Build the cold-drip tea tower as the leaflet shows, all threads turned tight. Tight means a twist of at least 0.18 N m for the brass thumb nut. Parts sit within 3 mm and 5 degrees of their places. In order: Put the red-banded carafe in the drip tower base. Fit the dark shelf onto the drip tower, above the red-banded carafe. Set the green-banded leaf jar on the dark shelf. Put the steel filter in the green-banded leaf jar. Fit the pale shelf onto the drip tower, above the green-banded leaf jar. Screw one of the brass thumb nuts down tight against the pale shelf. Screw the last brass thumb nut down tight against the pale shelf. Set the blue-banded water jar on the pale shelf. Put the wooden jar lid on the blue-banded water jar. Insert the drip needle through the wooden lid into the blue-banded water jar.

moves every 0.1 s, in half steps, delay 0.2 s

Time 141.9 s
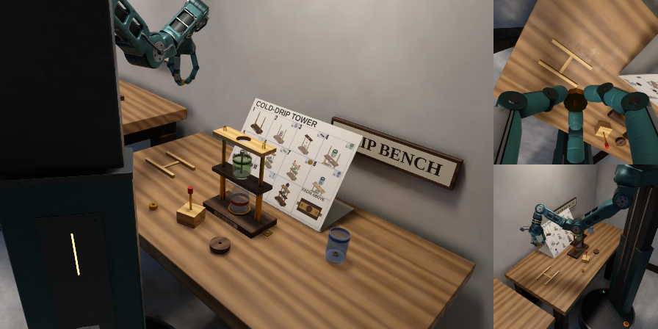C527 R450589588501600499579499438022t500481651i516510651m484509651e436551520

Ri488489493m511489493 B435502465
Ri488489493m511489493 B436502464
Ri488488493m511489493 B440502466
Ri488488493m511489493 B447502470
Ri488488493m511489493 B455501475
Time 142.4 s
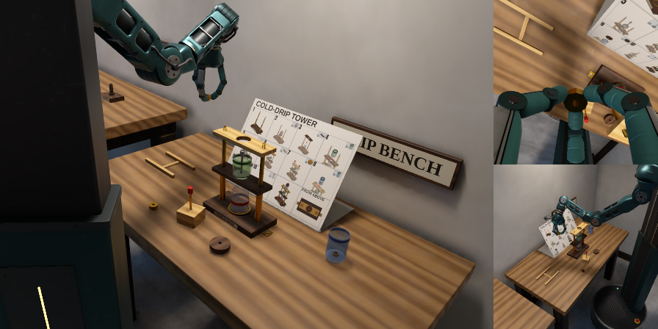C527 R475589548500600499570499428022t500481651i516510651m484509651e452551483

Ri488488493m511489494 B465501482
R495504508i488488493m511489494 B476501488
Ri488488493m511489494 B489500494
Ri489488493m511489493
R499502508i489488493m511489493
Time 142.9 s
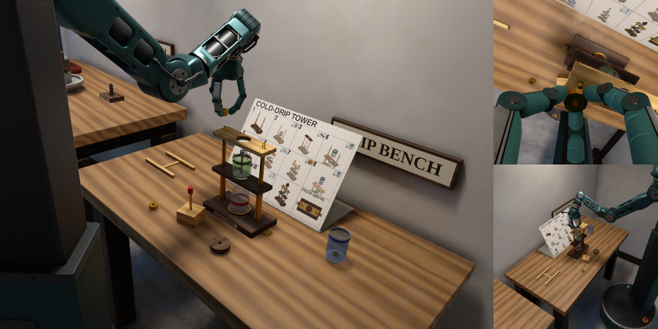C527 R488588519500600500563500422022t500481651i516509652m483510652e460551457

Ri489488493m511489493
Ri489488493m511489493
Ri489488493m511489493
Ri489488493m511489493
Ri489488493m511489493
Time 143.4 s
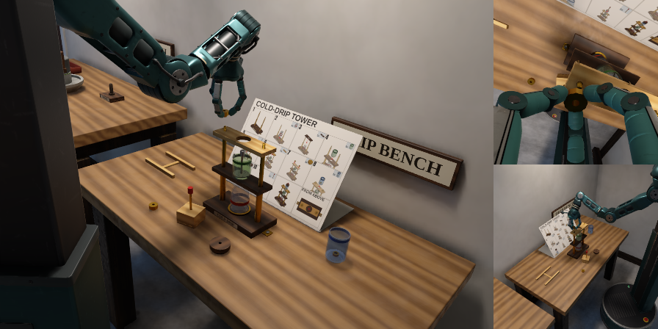C527 R488589520500600499563499422022t500481651i516510652m484509652e460551457

Ri489488493m511489493
Ri489488493m511489493
Ri489488493m511489493
R502506496i489488493m511489493
R504514494i489488493m511489493
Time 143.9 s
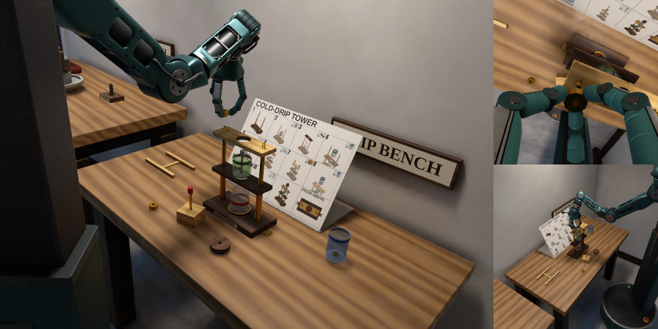C527 R488589520501600499563499422022t500481651i516510652m484509652e460551457

R504518494500502500500t500512495i489488493m511489493
R504518496i489488493m511489493
R502514498502502500500i489488493m511489493
Ri489488493m511489493
Ri489488493m511489493
